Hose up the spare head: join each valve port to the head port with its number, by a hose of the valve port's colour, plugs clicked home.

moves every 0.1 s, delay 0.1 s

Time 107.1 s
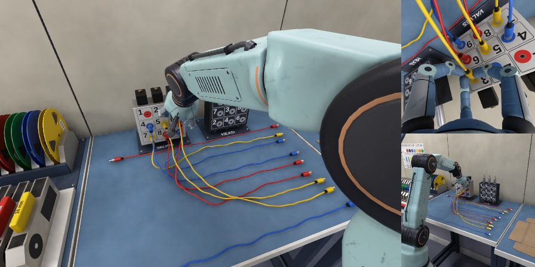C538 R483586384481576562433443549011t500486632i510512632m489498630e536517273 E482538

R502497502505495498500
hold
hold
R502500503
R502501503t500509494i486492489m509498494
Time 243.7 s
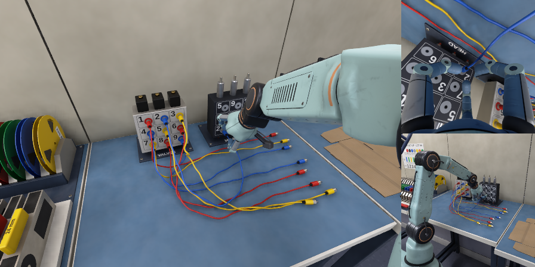C538 R529601377488583555404504473030t500479633i519511633m476511634e545513264 E482538

R533502488489526504500
R534502489489527504500m503500499
R533502490489527505500
R532502490490527505500
R533503490490526504500
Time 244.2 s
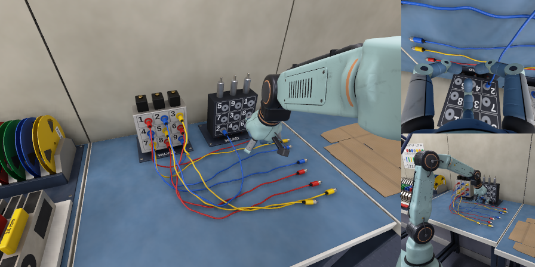C538 R546602371502591541402494518027t500479633i519511633m481511633e545513264 E482538

R533503489489526504500
R532502490490526505500
R532502490490526505500
R532503490489525504500
R532503491490525504500
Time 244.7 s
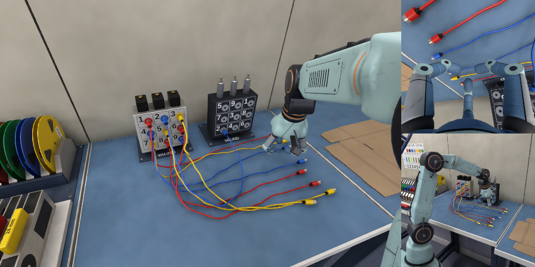C538 R564604365508598520423493564027t500479633i519511633m482511633e547515269 E482538

R532506491490525504500
R530512491491523504500
R522517493493517503500
R510518497497508501500
R502514500
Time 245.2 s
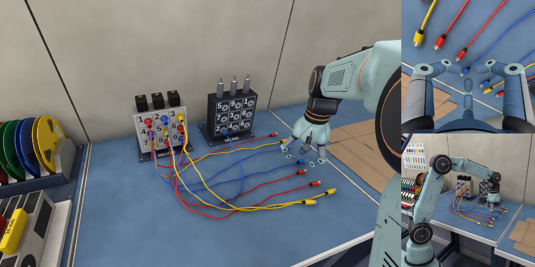C538 R579610359505600502454501589027t500479633i519511633m482511633e552519279 E482538

R499507500
hold
hold
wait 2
R505506508500499500500
R510511515
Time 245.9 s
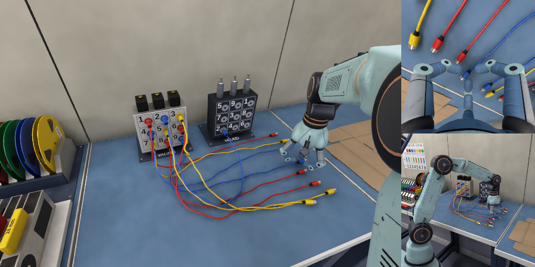C538 R579613360505600502454501589027t500479633i519511633m482511633e553520282 E482538

R510514516500499500500
R508514512500499500500
R504513506
R501510502
R500505500
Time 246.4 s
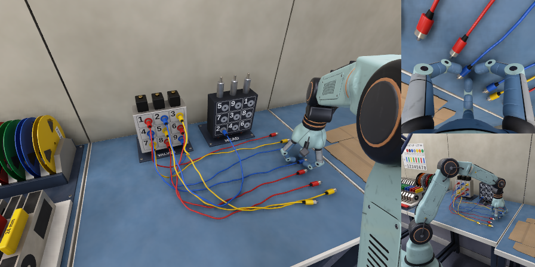C538 R583620366505600501453501588027t500479633i519511633m482511633e556524288 E482538

R500501500
hold
hold
R500501500t500505500i496498501m504497500
hold
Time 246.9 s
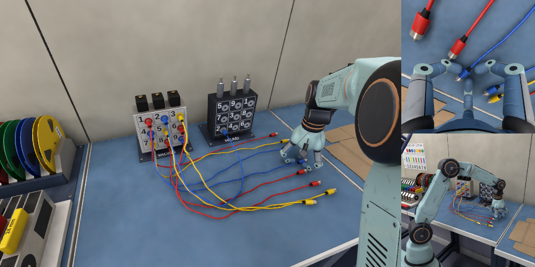C538 R583621366505600502453501588027t500479633i519511632m482511633e556524289 E482538

Rm504497500
Rt500504500i496497500m505497500
Rt500499500i495497500m501500500
Ri498499500
Rt500509494i488493492m512493491
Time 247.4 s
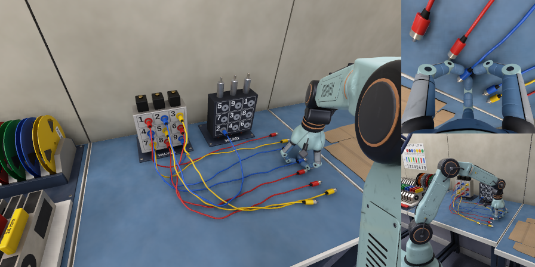C538 R583621366505600502453501588018t500483634i515509633m486508633e556524289 E482538

Rt500518487i480488481m522487480
Rt500523481i475485472m527484471
Rt500522483i478485477m522484476
Rt500519487i482488483m517486482
Rt500515491i486489488m512487488
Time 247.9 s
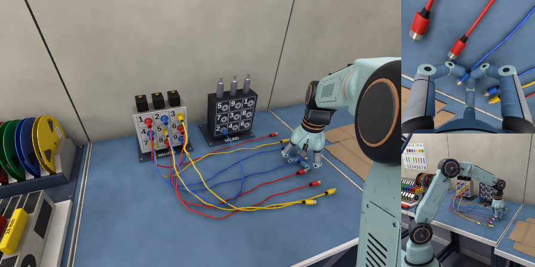C538 R583621366505600502453501588007t500486630i509507628m496508628e556524289 E482538

Rt500516490i485489488
Ri485489487
hold
R500493500500499500500t500514492i488491491m509489491
R499482500t500512493i491492493m507490493
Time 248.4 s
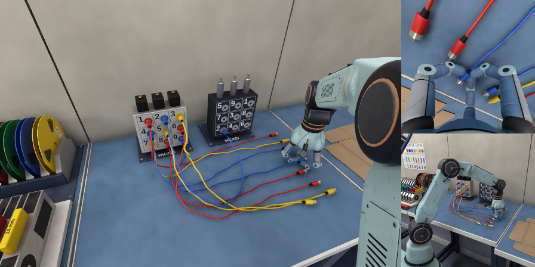C538 R583620366505600502453501588008t500485632i508507629m496509629e556524288 E482538

R493475502502493499500t500510495i492493495m505491495
R483476504504483498500t500509495i494494496m504492496
R475480505506476497500t500509495m503492496
R473486505507473496500t500509495
R472490506507472496500t500510495
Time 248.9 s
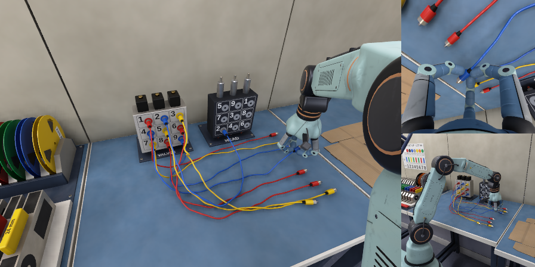C538 R575609368507599511430498572009t500485633i509507630m495508630e552520282 E482538

R472491506507472497500t500510494m504492495
R473492506507473497500
R473493506508473497500
R472495506508472497500
R473497506507472496500
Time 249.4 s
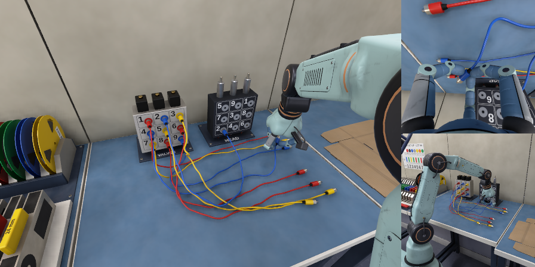C538 R559604372504596528403497525009t500485633i509507630m495508630e548516274 E482538

R473499506507473496500
R473500507507472497500
R473502507507472497500
R472503508507472497500
R474506512507476497500t500510495i494495496m503493496
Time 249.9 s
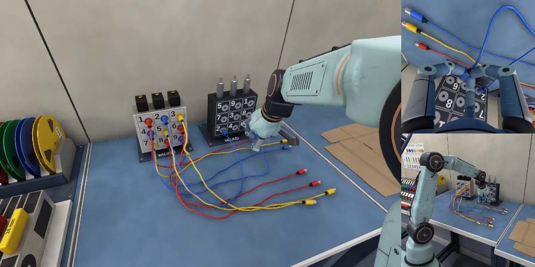C538 R542605377492591541406506467009t500485633i509507630m495508630e546515271 E482538

R478511518505482498500
R483513520503488499500
R490512517
R496508510t500509495i496495497m503493497
R499504505t500508496i497496498m501494498
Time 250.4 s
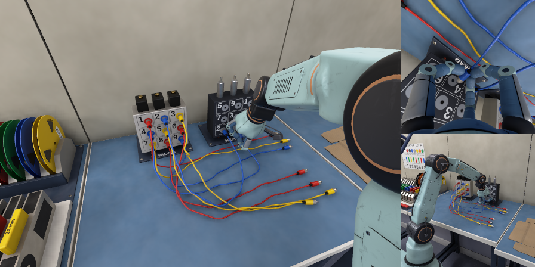C538 R535610385486589543414510451009t500485634i509508631m495509630e545518278 E482538

R500502502
Rt500508495m502493497
R500500500
hold
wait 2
R501500505501498500500
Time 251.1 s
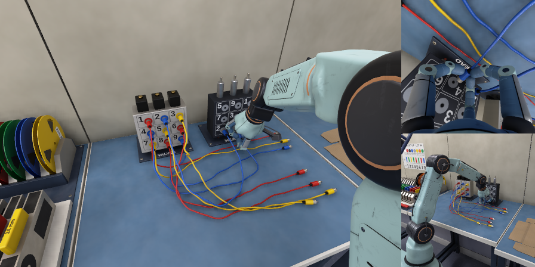C538 R534611386486589543413510451009t500485634i509508631m494509631e545519280 E482538

R501501509502497499500
R500501509502498499500
R498500506
R498500505
R499500504
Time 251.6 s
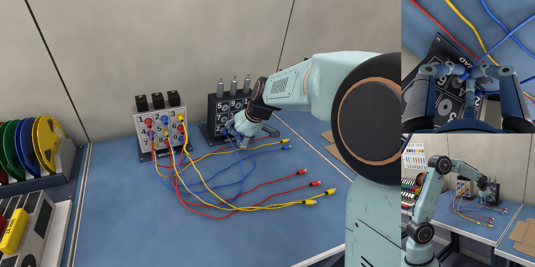C538 R534611390486588545415512449009t500485634i509508631m494509631e545521283 E482538

R499498503502500501500t500509494i495495496m503493496
R499496502503501502500i494494496m504492496
R498495501504502503500t500510494i493494495
R498494501505503504500m504492495
R498494501506503504500
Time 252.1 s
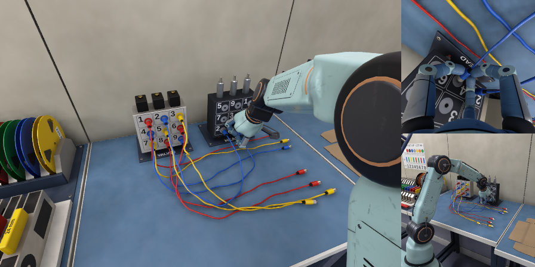C538 R534610390484586549414511451009t500485634i510508631m495509631e545520281 E482538

R498494501506503504500
R497494501507503505500
R498495501507503505500
R498496502507503505500
R498495502507503505500
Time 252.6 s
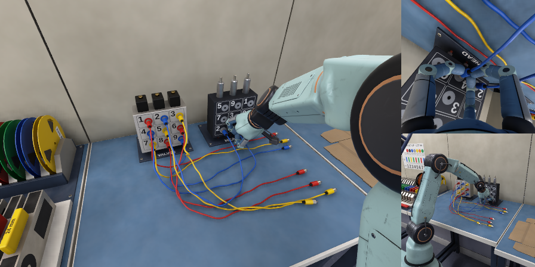C538 R533608390479577560410509458009t500485634i509508631m496509631e545517276 E482538

hold
hold
R499499502501501500500
hold
R499499502500500500500
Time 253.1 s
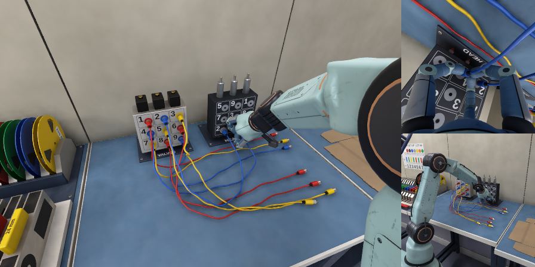C538 R533607390479574564408508461009t500484635i509508630m496509631e545517275 E482538

hold
hold
R498498502t500513491i491492494m506490492
Rt500520485i483488485m514485483
R497498502t500526478i476484475m521481473
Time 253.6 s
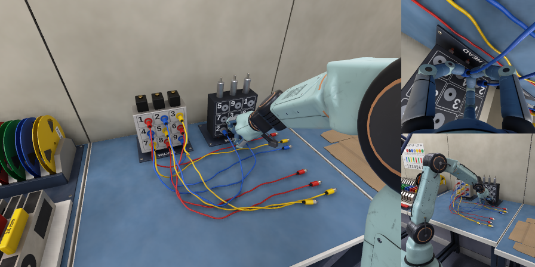C538 R533607390479575563408508461009t500484635i509508630m496509631e545517275 E482538

Rm521481472
R496499502m520481473
Rt500526477m520482474
hold
hold
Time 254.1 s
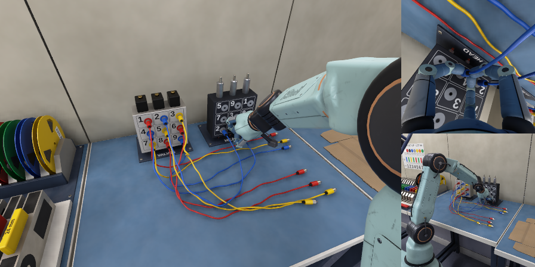C538 R533607390480574564408508461008t500484635i509506630m497508630e545517275 E482538

R496500502502499500500
R496500502503499501500
R495500505
R494500509
R492499511
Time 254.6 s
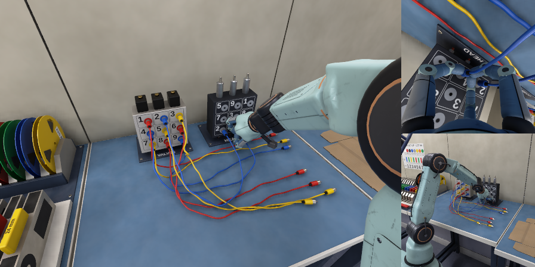C538 R533608391479573565408508461008t500484635i509507630m497509630e545517275 E482538

R492500513
R492499512
R492499513
R492499513
hold
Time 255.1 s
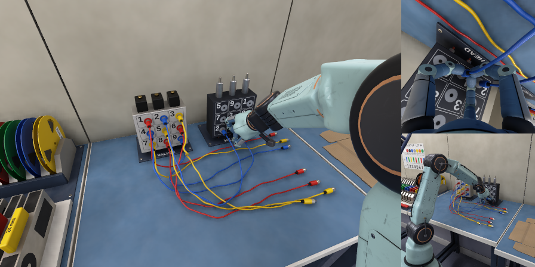C538 R532608393479573565408508462008t500484634i510506629m498508630e545518278 E482538

hold
R494499507
R496499502
R496499500
R496499500
R496499500
